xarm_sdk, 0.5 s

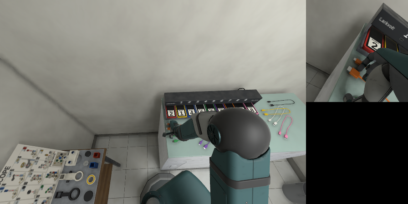R 225 429 11, -17 -2 -98, 58 81 -12, 39, tips 15 9 116, 15 84 117, 6 44 75. Base. Head 60 55. Camera -24 236 784, 29 50 -82, 87 -50 0
arm.set_servo_cartesian([224.9, 429.0, 11.1, -173.2, -7.4, 143.6])
arm.set_gripper_position(349)
arm.move_thumb(15.1, 9.3, 115.6)
arm.move_index(15.2, 83.7, 116.5)
arm.move_middle(6.2, 43.6, 74.5)
base.move(0.0, 0.0, 0.0)
head.move(60.1, 55.0)

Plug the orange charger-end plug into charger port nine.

arm.set_servo_cartesian([219.1, 423.2, -0.2, -176.4, -8.0, 144.2])
arm.set_gripper_position(135)
arm.move_thumb(16.3, 26.6, 111.9)
arm.move_index(17.3, 67.2, 112.2)
arm.move_middle(6.2, 43.6, 71.3)
